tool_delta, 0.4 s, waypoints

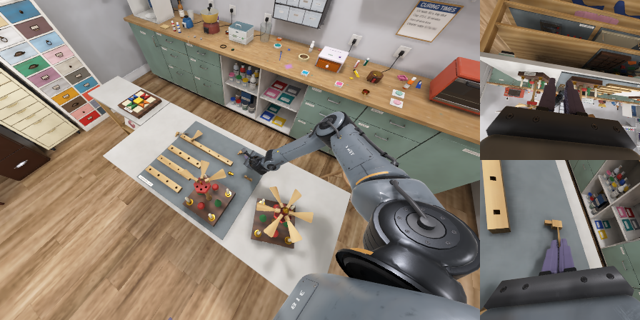R 44 826 514, -27 68 69, 56 -47 68, 6. L -223 725 -204, 41 64 65, -84 -1 54, 20. Base. Camera 867, 0 86 51, 100 0 0

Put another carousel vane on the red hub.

R590556397494508478494 L435549498504495553513 B500500500
